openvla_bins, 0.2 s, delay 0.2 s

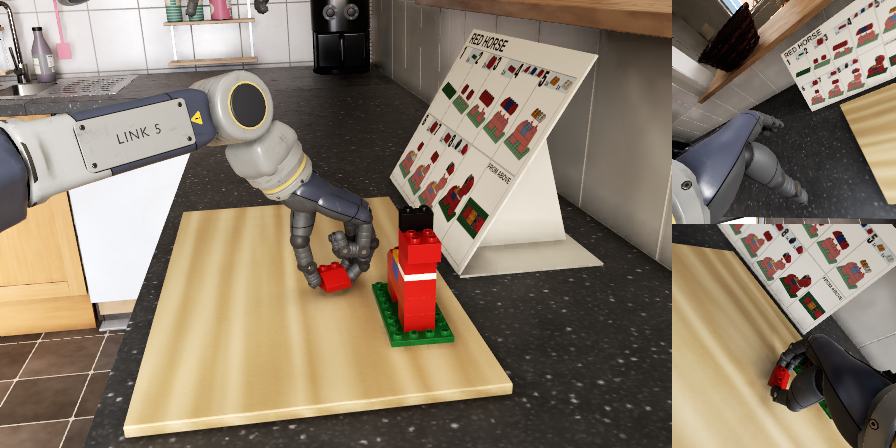R -5 56 731, 3 93 37, 88 -20 43, 29, tips 15 25 124, 24 68 125, 6 69 125, -10 41 65, -22 39 59. L -176 -352 1009, 3 93 36, -92 17 -35, 96, tips 15 12 123, 21 -106 124, 4 -106 125, -13 -107 122, -28 -104 102. Base. Camera 1253, -3 -93 -36

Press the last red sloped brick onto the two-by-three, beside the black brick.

141 100 99 128 143 134 29 128 127 128 128 126 128 128 128 128 128 128 126 128 129 127 128 128 128 128 128 128 255 128 128 128 128 128 128 128 128 128 128 128 128 128 128 128 128 128 128
